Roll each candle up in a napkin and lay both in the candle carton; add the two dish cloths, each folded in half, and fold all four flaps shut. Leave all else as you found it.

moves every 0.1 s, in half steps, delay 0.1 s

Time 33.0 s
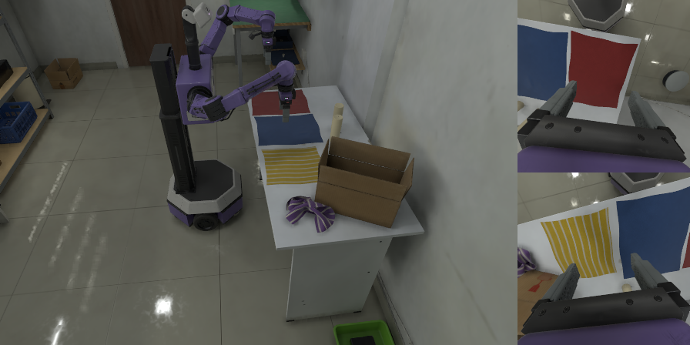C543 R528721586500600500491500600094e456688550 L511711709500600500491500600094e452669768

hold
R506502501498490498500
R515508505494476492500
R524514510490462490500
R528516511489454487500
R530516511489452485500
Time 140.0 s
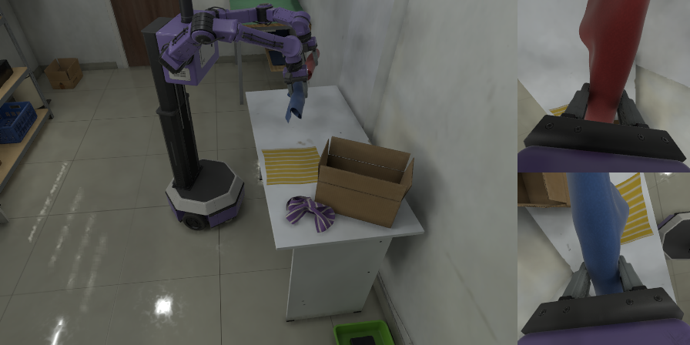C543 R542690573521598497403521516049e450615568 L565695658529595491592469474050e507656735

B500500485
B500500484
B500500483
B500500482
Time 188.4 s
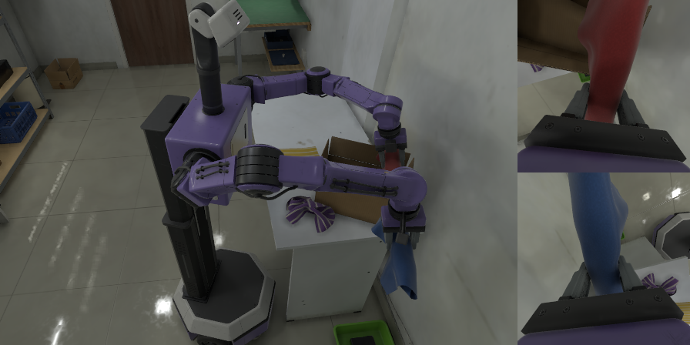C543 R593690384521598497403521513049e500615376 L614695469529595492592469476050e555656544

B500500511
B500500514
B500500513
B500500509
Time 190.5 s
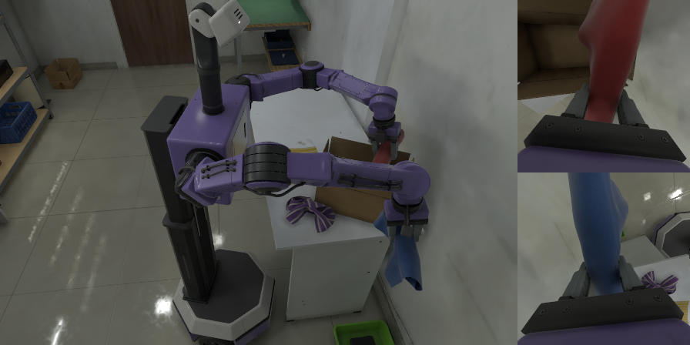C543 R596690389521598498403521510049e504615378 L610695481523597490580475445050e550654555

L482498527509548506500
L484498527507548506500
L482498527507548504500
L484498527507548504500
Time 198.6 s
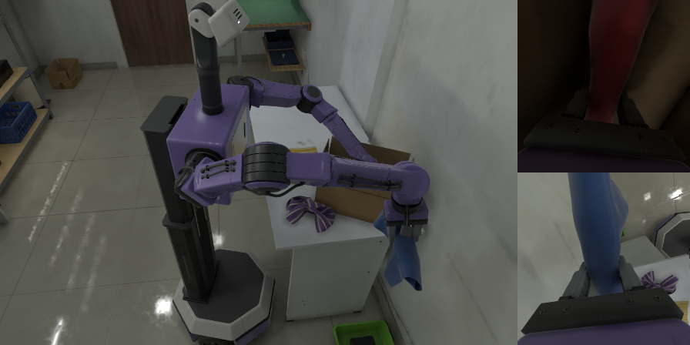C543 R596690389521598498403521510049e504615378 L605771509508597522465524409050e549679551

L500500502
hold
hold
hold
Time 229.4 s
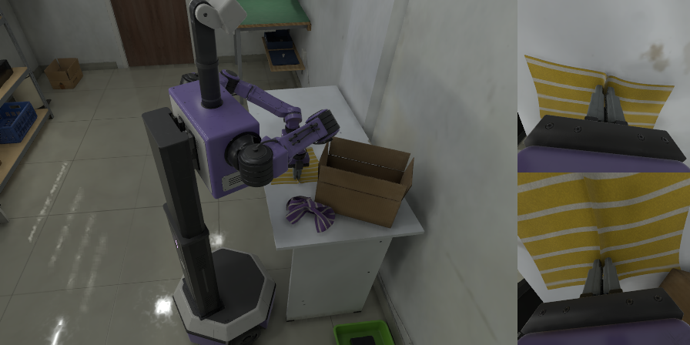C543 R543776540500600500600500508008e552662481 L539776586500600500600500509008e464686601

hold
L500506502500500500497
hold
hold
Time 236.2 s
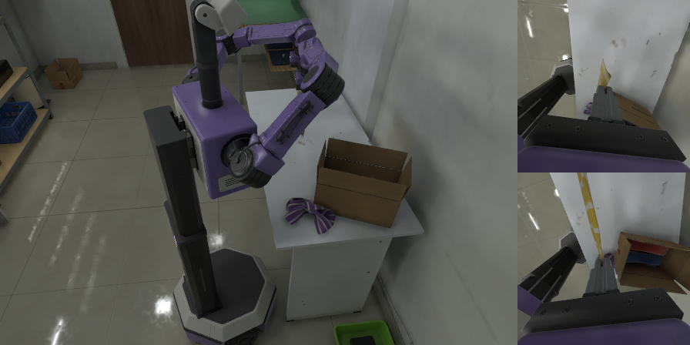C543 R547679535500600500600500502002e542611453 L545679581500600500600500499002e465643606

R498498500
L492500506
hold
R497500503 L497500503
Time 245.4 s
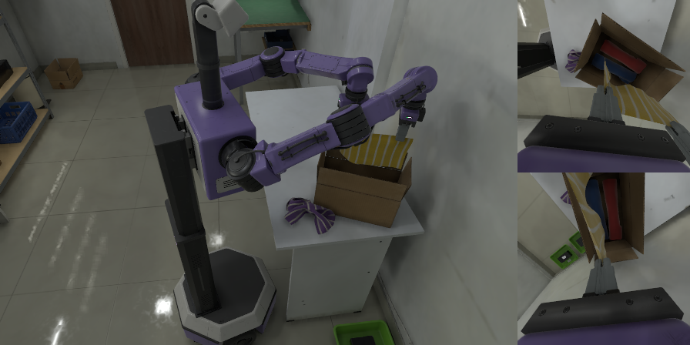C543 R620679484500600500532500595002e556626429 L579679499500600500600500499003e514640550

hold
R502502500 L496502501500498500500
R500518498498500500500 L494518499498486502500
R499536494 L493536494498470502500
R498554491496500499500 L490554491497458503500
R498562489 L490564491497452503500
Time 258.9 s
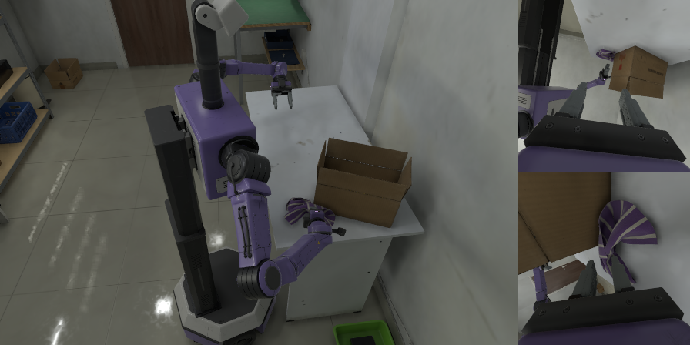C543 R552758470505550586497587450029e500697364 L528717597508542410600500509060e451674611

R493506515502498498500
R488510524
R487512530504496499500
R487514532
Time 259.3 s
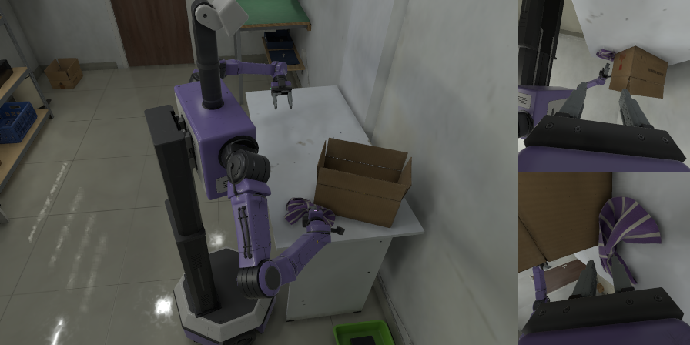C543 R551759472504549587498587451029e500699364 L528717597508542410600500509060e451674611

R487514530502496500500
R489514528502496500500
R492512527
R494510525502498500500
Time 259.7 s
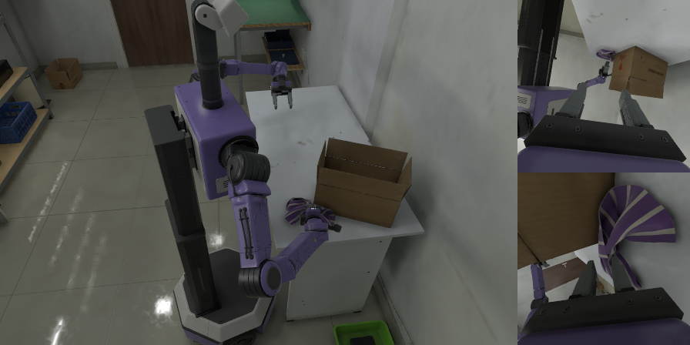C543 R549761477502548588499588452029e500702367 L528717597508542410600500509060e451674611

R495512523502498500500
R497510522
R497512522
R499510520
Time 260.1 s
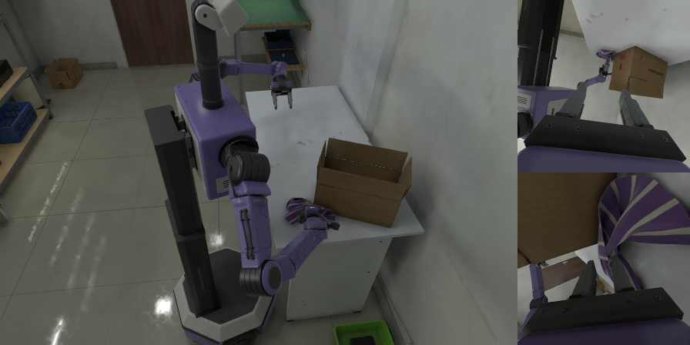C543 R548763481501547588499588453029e501706370 L528717597508542410600500509060e451674611

R500510518
R503508515
hold
hold
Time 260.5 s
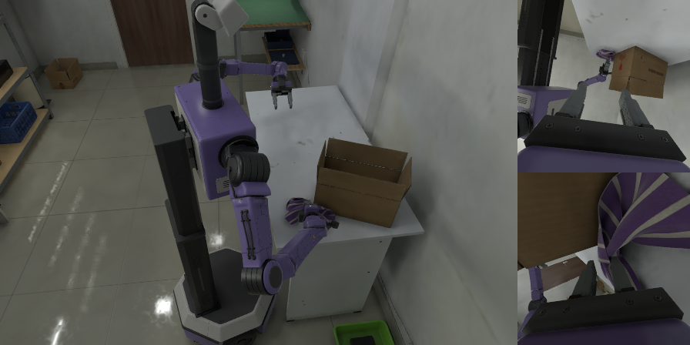C543 R548764484501547588499588453029e502708372 L528717597508542410600500509060e451674611

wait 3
R500500500500496492500
R502500500499492485500
R502500502501488478500
R503500503501488478500
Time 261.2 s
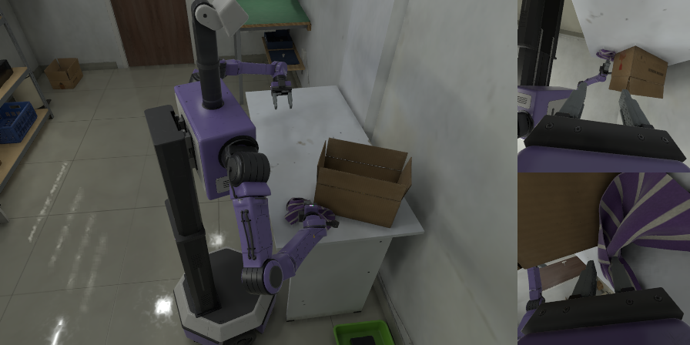C543 R548765484501547588503588453029e502709372 L528717597508542410600500509060e451674611

R503500505500492482500
R503502507
R500504508499498496500
R500504508
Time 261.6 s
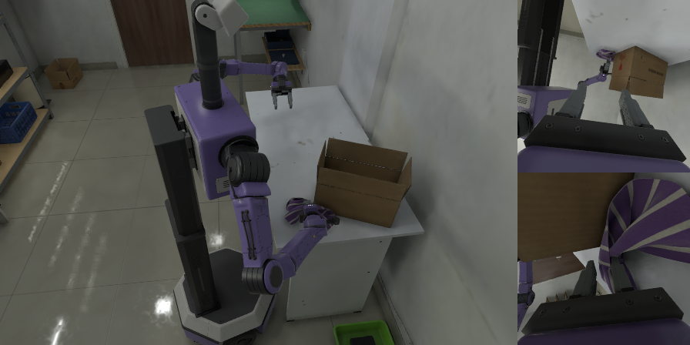C543 R549765485502547588514587453029e502709373 L528717597508542410600500509060e451674611

R502506511
R501506513
R501508515
R501508515
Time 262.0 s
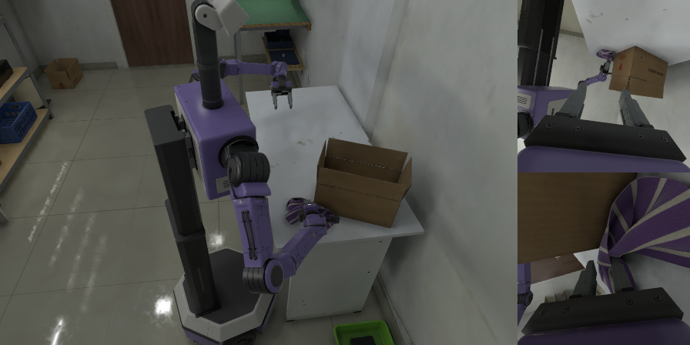C543 R549766487501547588515587453029e503710374 L528717597508542410600500509060e451674611

R500506510
hold
hold
hold
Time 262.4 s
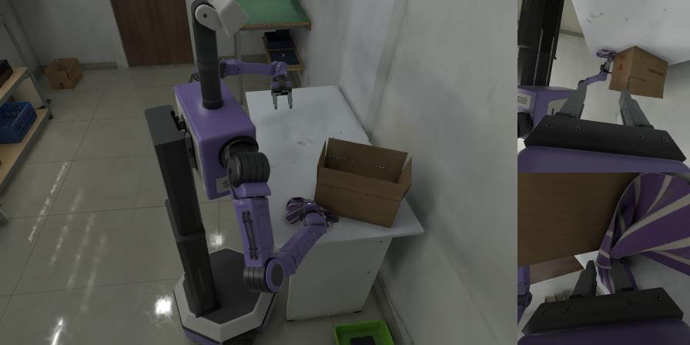C543 R549767488501547588515587453029e503712375 L528717597508542410600500509060e451674611

R500500500500500500470
hold
hold
hold
hold
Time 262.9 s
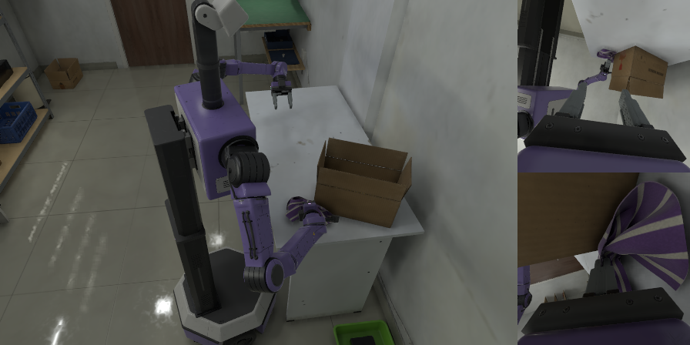C543 R549767488501547588515587453002e503712375 L528717597508542410600500509060e451674611

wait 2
R499492494
R496484489
R493474484
R491468484
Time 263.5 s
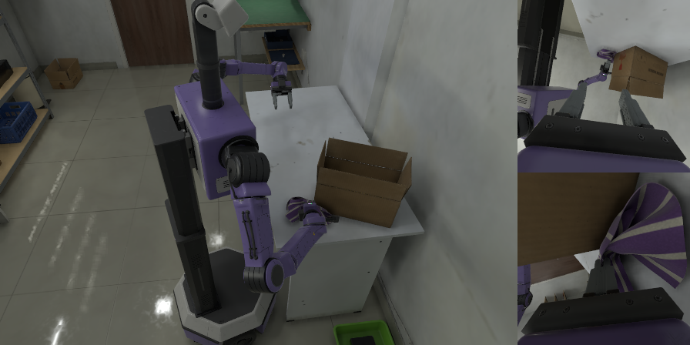C543 R549765487501547588515587453002e503711375 L528717597508542410600500509060e451674611

R487464485496500501500
R487462487491500502500
R482458488483500504500
R480456487478500505500e525458473
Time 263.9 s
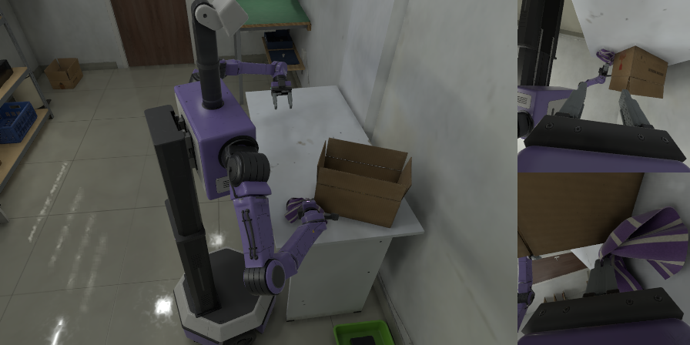C543 R547760485501550587514586451002e503707371 L528717597508542410600500509060e451674611

R478450487473500508500e519464478
R474448486472500508500e517470481
R472442488472500508500
R470440487472502508500
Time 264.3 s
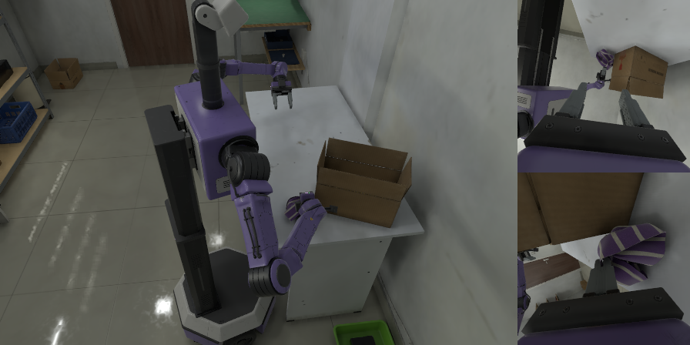C543 R544752483499561579511579439002e507701367 L528717597508542410600500509060e451674611

R468434489472502508500
R470434489473502508500
R477450493480500506500
hold
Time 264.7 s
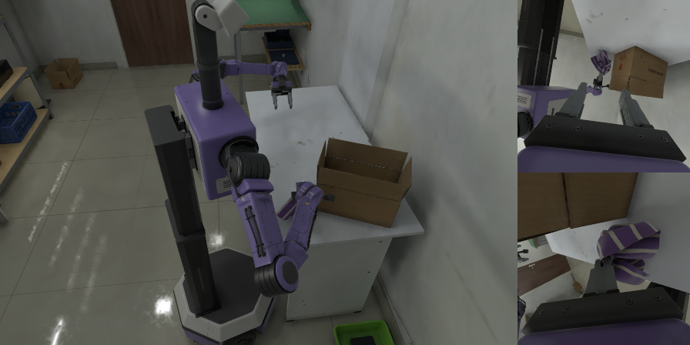C543 R539742481497572569507569428002e511695365 L528717597508542410600500509060e451675611

hold
hold
hold
hold
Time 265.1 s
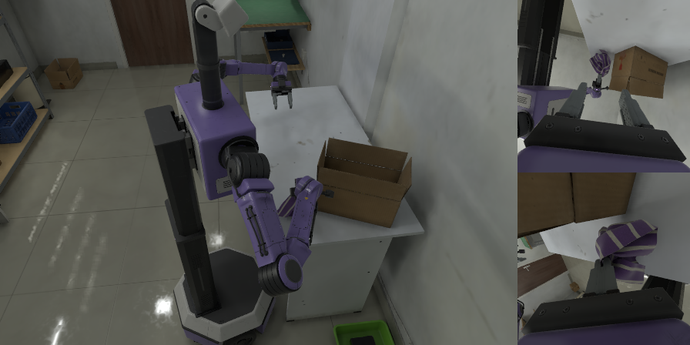C543 R538740481496574567507567426002e513694365 L528717597508542410600500509060e451675611

hold
hold
hold
hold
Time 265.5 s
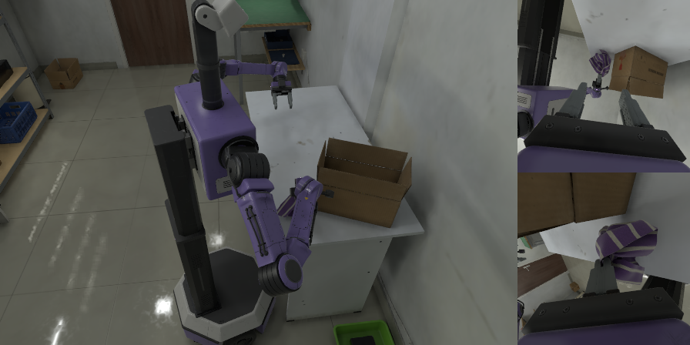C543 R538740481496574567507567426002e513694365 L528717597508542410600500509060e451675611

hold
hold
hold
hold
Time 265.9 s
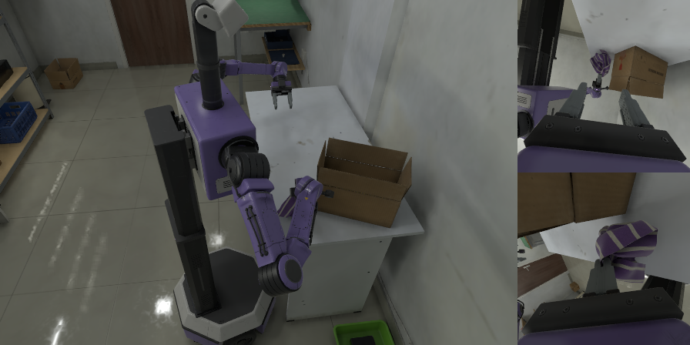C543 R538740481496574567507567426002e513694365 L528717597508542410600500509060e451675611

hold
hold
hold
R497488505508498502500 L499512461
R493476513518498504500 L500524420
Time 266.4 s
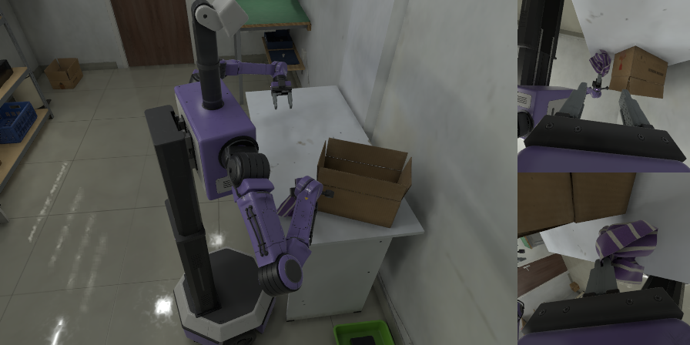C543 R538740481496574567507567426002e513694365 L528717597508542410600500509060e451675611

R490466518525496506500 L499534385498500500500
R489462520530496505500 L498536372e468518497
R489460520532496505500 L497538368e474518496
R489458520532496505500 L499540369498500500500
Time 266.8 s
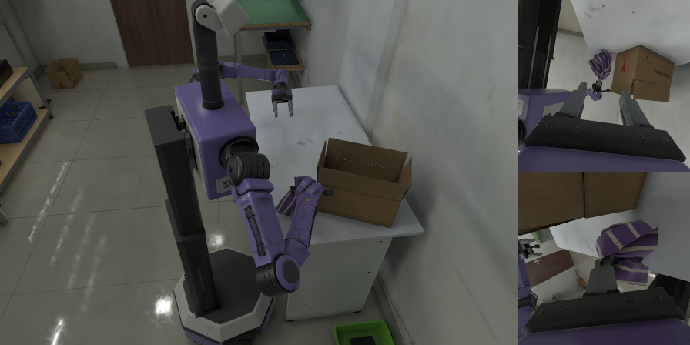C543 R536736483493567574506575434002e511694364 L528722583508541409600500509060e447676611

R488458518532496505500 L499540369
R488458518530494505500 L499538369496500499500
R490460518530494505500 L497538368
R490460518530494505500 L497538368
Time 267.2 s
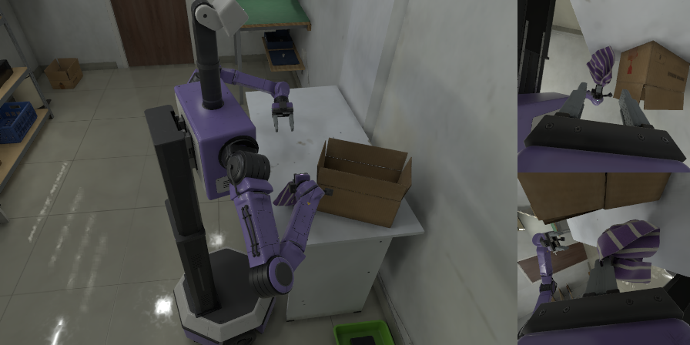C543 R535729486490553584506585447002e507694363 L528728563507541409600500508060e445679610

R490460518531496507500 L499540369498498500500
R490460518531496507500 L499538369
R490458518532496505500 L499540369496498499500e524546483
R490458518532494505500 L499538369e529550480
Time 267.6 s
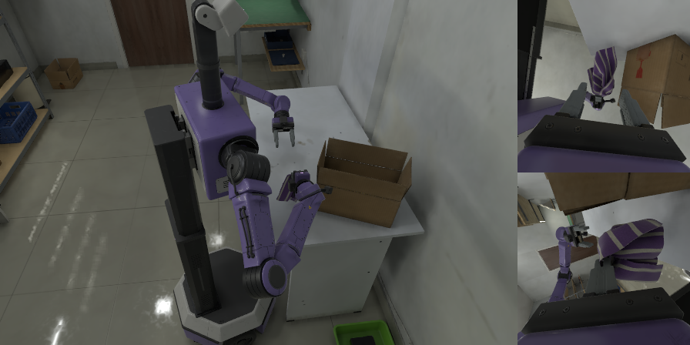C543 R533723489486539591504592461002e503698364 L528734542508539408600500508060e447683609

R488458518532494505500 L497540368e532554475
R490460516530494505500 L498536374498500500500
R493472513 L498526407
R494484507512498503500
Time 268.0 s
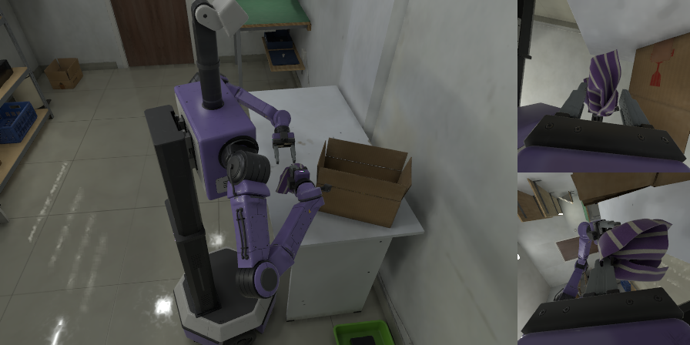C543 R531717492482523596503597477002e498703367 L528740522508538408600500509060e452691605

L501506480
hold
hold
hold
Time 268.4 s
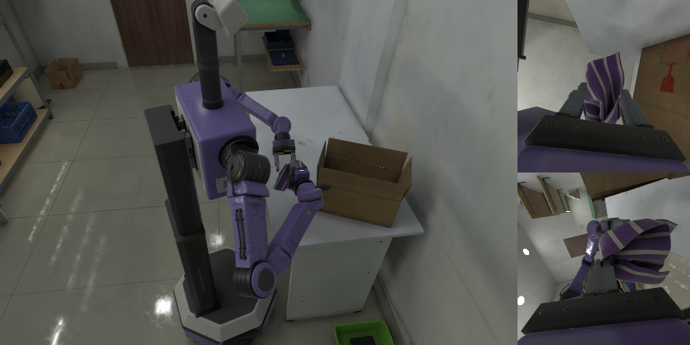C543 R531715492481518597502598482002e497704368 L528742515508538408600500509060e454694604

hold
hold
hold
hold
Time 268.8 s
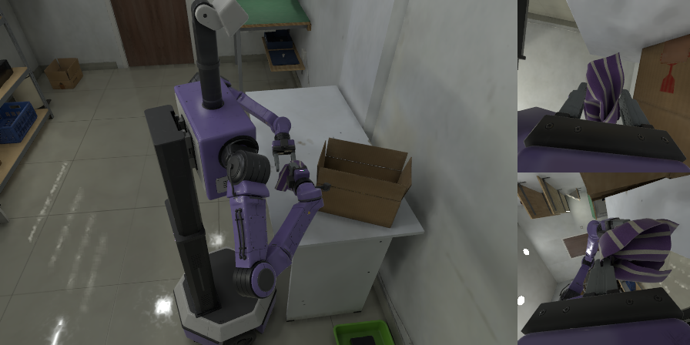C543 R531715492481518597501598482002e497704368 L528742515508538408600500509060e454694604

hold
hold
R500496500502500500500 L500500500500502500500
R494484499508496500500 L500496500498512500500
R489470495516494502500 L498494498498522502500
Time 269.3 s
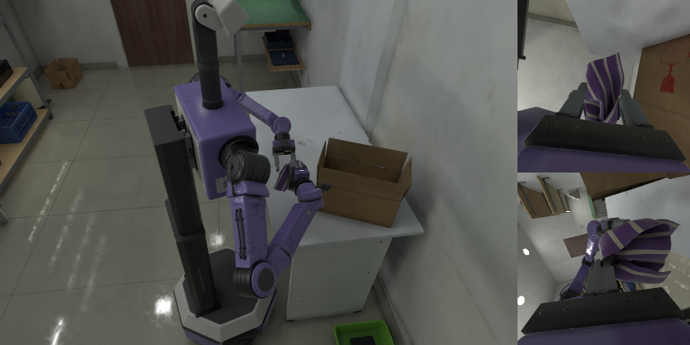C543 R531715492481518597502598482002e497704368 L528742515508538408600500508060e454694604

R483458494522490501500 L498492498496532501500
R481454492526488502500 L497492497496536501500
R481450494528486502500e488512508 L497490497496538501500
R481450494528486502500e499506504 L497490497496538501500
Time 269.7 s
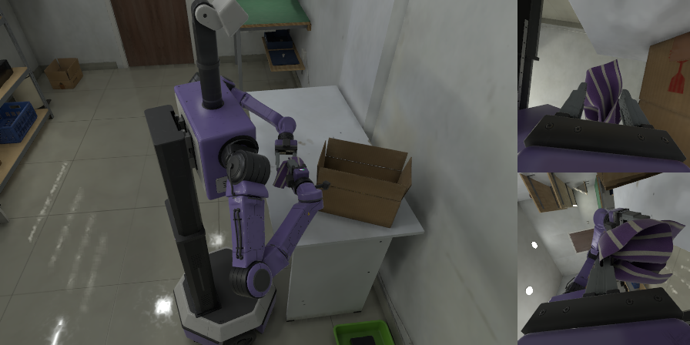C543 R529709492477509597502600492002e494706369 L528741515495536407600500495060e460694602

R481450494528488502500e503504503 L497490497496538501500
R481450492526488502500e506500499 L498490498496536501500
R482450490528488502500e506500499 L496490499498536502500
R482450490526488502500 L496492499498538502500
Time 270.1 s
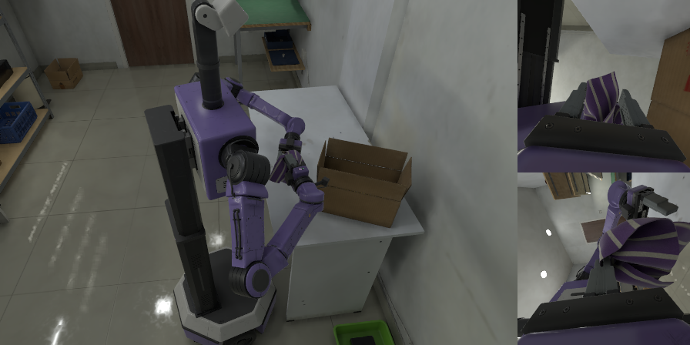C543 R526702491471494595500600506002e493707370 L527740515476533409597500475060e469695599

R479450491528488502500 L496492499498538502500
R481454492526488502500e504510509 L498492500496536501500
R485466493520490501500e507506506 L500492500498526502500
R493480496
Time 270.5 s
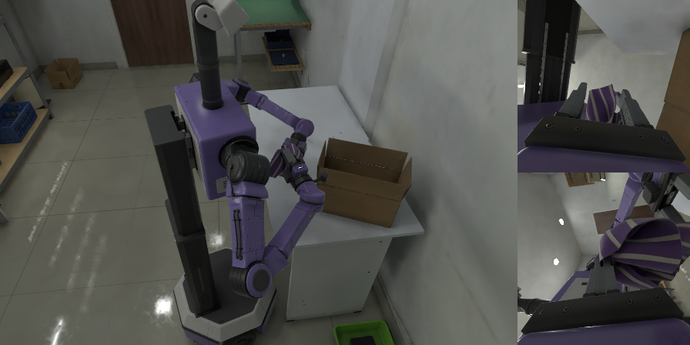C543 R523694489465480591499598520002e494708370 L527738514458532415590500456060e478694595

L500498500500506500500
hold
hold
hold
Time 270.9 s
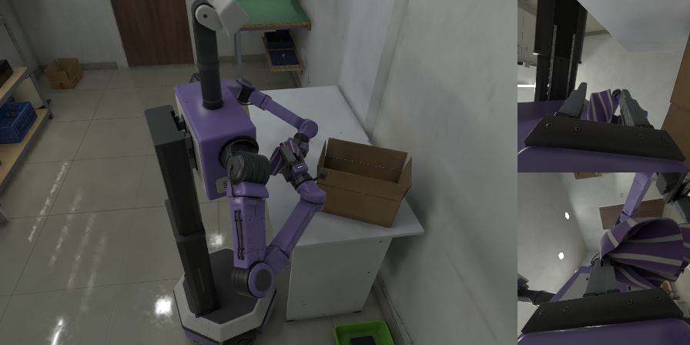C543 R522692489462476589498597525002e495708371 L527738514452531418587500450060e481693594

L500500500
hold
hold
hold
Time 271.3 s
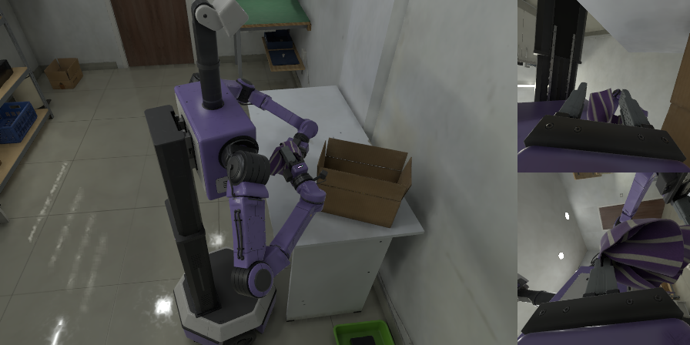C543 R522692489462476589498597525002e495708371 L527738514452531418587500450060e481693594

hold
hold
hold
hold
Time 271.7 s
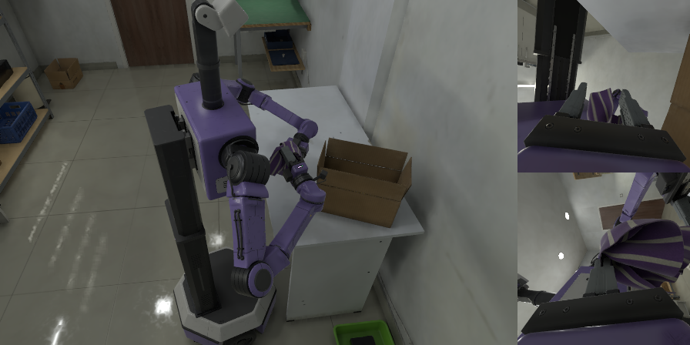C543 R522692489462476589498597525002e495708371 L527738515452531418587500450060e481693594

hold
hold
hold
hold
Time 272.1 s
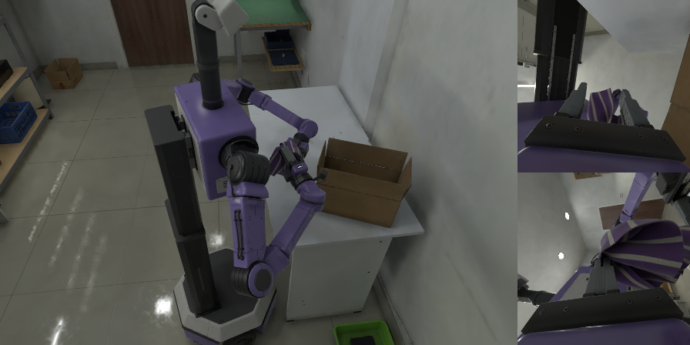C543 R522692489462476589498597525002e495708371 L527738515452531418587500450060e481693594

hold
L499496485491504504500
L499490469483508511500
L496488454476512515500
L495488448476514517500
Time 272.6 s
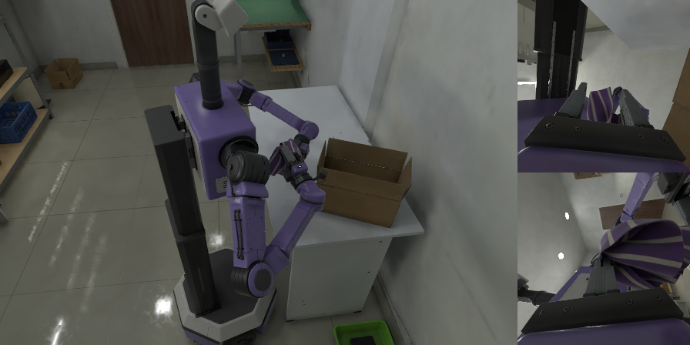C543 R522692489462476589498597525002e495708371 L526737512450526417585500448060e482694593

L490490444478512516500
L484494445481510512500
L470498444486506509500
L459502446488504506500
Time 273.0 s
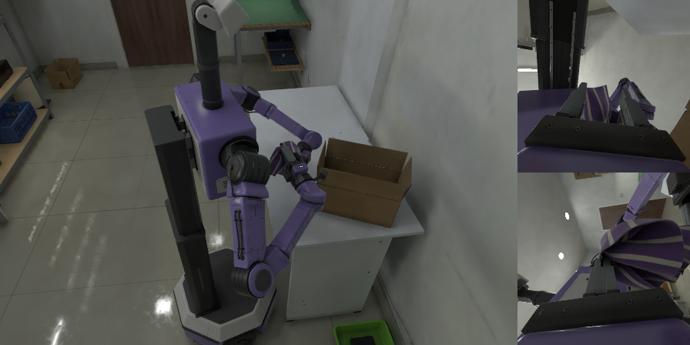C543 R522692489462476589498597525002e495708371 L525736504443512419582500442060e487698586

L464502459493502505500
hold
L492500492
hold
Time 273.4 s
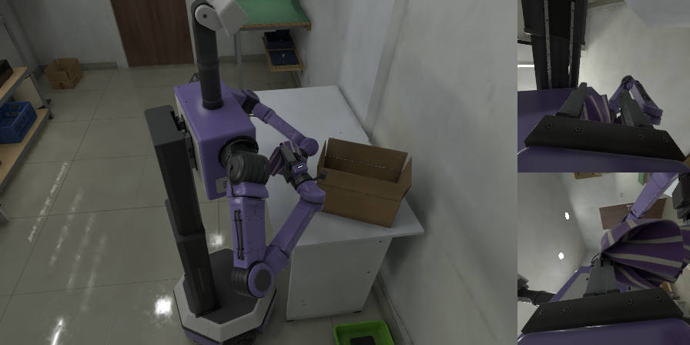C543 R522692489462476589498597525002e495708371 L520736497441507419581500441060e486701584

hold
hold
hold
hold
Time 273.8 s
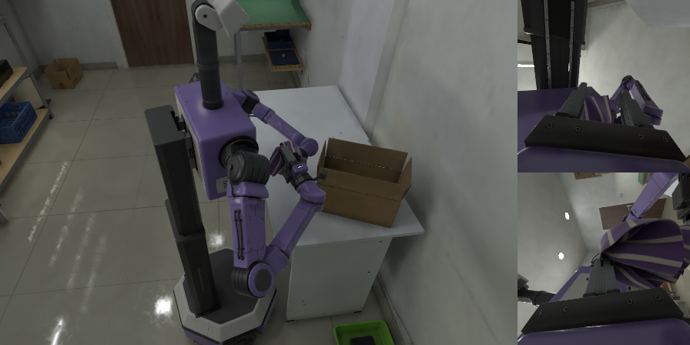C543 R522692489462476589498597525002e495708371 L520736497442507419581500441060e486701584

hold
hold
hold
hold
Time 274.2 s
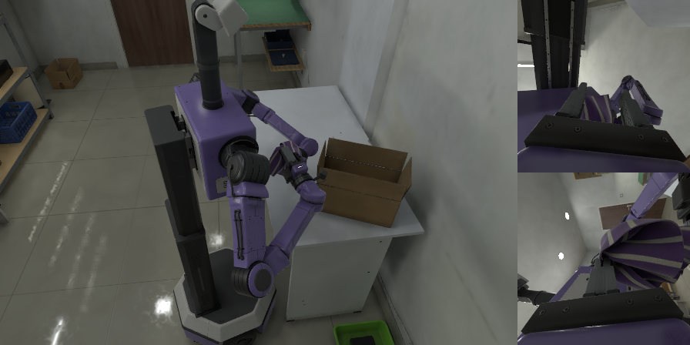C543 R522692489462476589498597525002e495708371 L520736497442507419581500441060e486701584

hold
hold
hold
L496500499500500500460
L490500500500500500460
